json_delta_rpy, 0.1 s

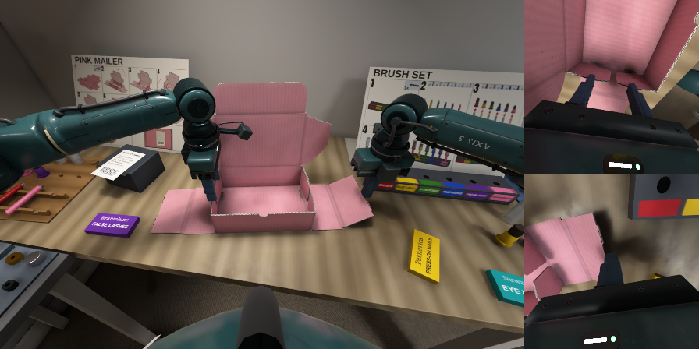R 476 -267 832, 0 -1 -100, 3 -100 1, 0. L 470 113 863, 1 0 -100, -100 -4 -1, 58. Base. Head 0 42. Camera 111 -2 1219, 74 0 -67, -1 -100 0

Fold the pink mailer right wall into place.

{"right": {"position": {"x": -0.2, "y": 5.2, "z": 2.7}, "rotation": {"roll": 2.7, "pitch": 0.0, "yaw": 0.0}}, "left": {"grip": 0.54}}
